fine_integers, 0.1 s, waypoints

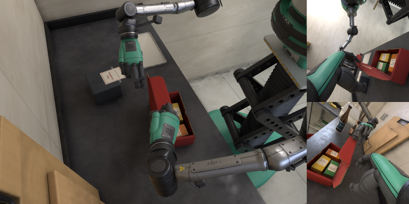R 601 19 163, -2 22 -98, 2 98 22, 55, tips 15 11 124, 24 82 126, 6 82 125, -10 40 66, -21 39 59. L 562 218 171, 22 -63 -75, 54 72 -45, 65, tips 15 -7 125, 23 -88 126, 6 -86 125, -10 -40 66, -21 -39 60. Base. Camera 632 571 743, -9 -61 -79, -99 15 0
60070,1871,16300,-300,-30977,-3430,5525,1486,1141,12449,2369,8158,12567,645,8175,12529,-973,4034,6579,-2147,3908,5937,56219,21753,17098,6504,25383,-8287,6489,1478,-729,12454,2289,-8790,12564,611,-8646,12544,-954,-4033,6582,-2144,-3905,5989,0,0,0

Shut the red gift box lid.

59873,1901,14500,-443,-30986,-3426,5515,1467,1099,12447,2371,8139,12566,644,8183,12527,-983,4032,6550,-2127,3918,5940,56219,21753,15298,6680,25391,-8276,6301,1483,-765,12450,2321,-8605,12579,608,-8684,12546,-964,-3944,6470,-2129,-3895,5938,-16,2,-3
